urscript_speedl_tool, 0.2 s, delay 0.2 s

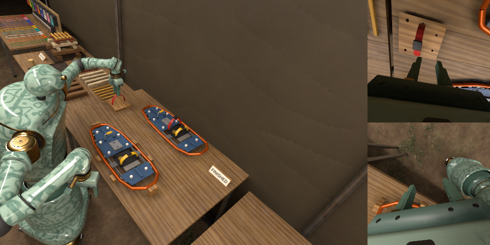R -299 877 560, 0 100 0, -100 0 -1, 66. L -352 876 1350, 0 100 0, 66 0 -75, 35. Base. Camera 1829, 8 62 78, 99 -12 0

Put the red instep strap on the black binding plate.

speedl(in_tool([0.000, 0.000, 0.000, 0.00, 0.00, 0.00]), a=5) # right
rq_move(102) # right
speedl(in_tool([0.019, -0.025, 0.005, 0.00, 0.00, 0.00]), a=5) # left
rq_move(175) # left
set_base([0.000, 0.000, 0.00])
